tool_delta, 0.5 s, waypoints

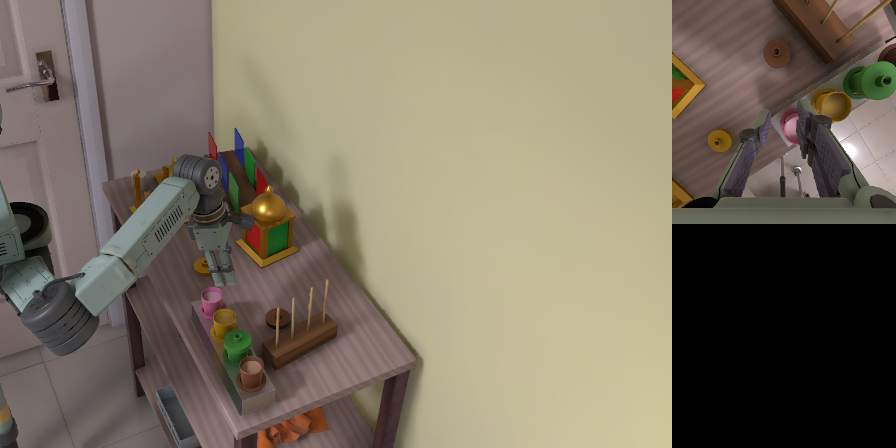R -132 1146 1192, 22 97 -3, -10 -1 -100, 31. Base. Camera 1288, 5 64 76, 100 -8 0

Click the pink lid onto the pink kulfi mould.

R427311514512505459500 B500500500
